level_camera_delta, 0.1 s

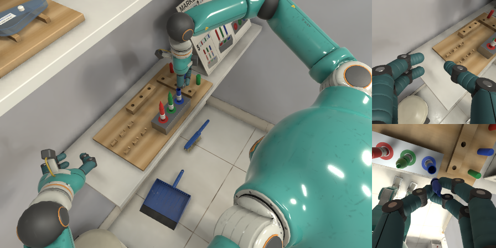R -18 632 615, 1 99 15, 23 -14 96, 0, tips 0 -7 144, 12 14 147, -12 0 143. L -286 567 295, -21 57 79, 97 2 24, 29, tips 0 24 145, 12 -23 146, -12 -22 146. Base. Camera 790, -1 82 57, 100 2 0

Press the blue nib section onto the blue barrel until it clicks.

R492502501499500500500t500515493i500479491m500493497 L500500500500500500501t500500500i500499500m500500500
